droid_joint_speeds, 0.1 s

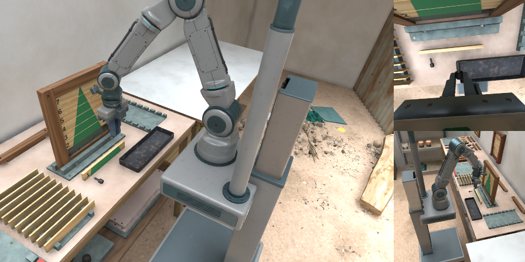R joints -2 19 20 127 -12 36 31, 423 129 167, 0 -1 -100, -2 -100 1, 15. Torso joints 536. Base. Camera -168 770 827, 30 -74 -60, -89 -45 10

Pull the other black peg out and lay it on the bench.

[-0.54, 0.45, -0.22, 0.03, -0.29, -0.47, 0.60, 1.00, 0.000, 0.000, 0.000, 0.00]
